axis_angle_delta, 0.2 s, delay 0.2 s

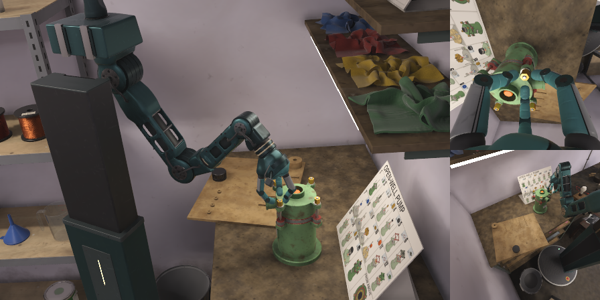R 134 -472 251, 11 -9 -99, 21 98 -6, 27, tips 0 -22 152, 19 11 153, -19 11 153. Base. Camera -928 -946 1041, 75 46 -47, 48 -87 -8

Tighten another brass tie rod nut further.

position: 0.0 0.0 -1.2; rotation: 0.34 0.93 0.12 0.2; gripper: 2.8; thumb: 0.0 0.0 0.0; index: 0.0 0.0 0.0; middle: -0.1 0.0 0.0
base: 0.0 0.0 0.0
